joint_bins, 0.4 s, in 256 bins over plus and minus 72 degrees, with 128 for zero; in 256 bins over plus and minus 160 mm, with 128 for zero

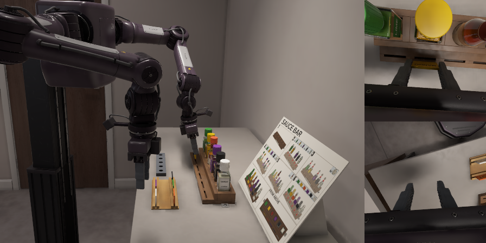R joints 97 88 -113 122 -76 -8 124, 335 -374 1056, 0 0 -100, 1 100 0, 44. L joints 87 35 -126 104 -51 -23 -15, 442 165 944, 21 4 -98, 17 -99 0, 49. Torso joints 915. Base. Camera 501 -1122 1432, -9 96 -27, 99 10 3

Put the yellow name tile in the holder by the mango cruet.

128 128 128 128 128 128 128 101 126 127 128 125 130 128 126 90 128 128 128 128
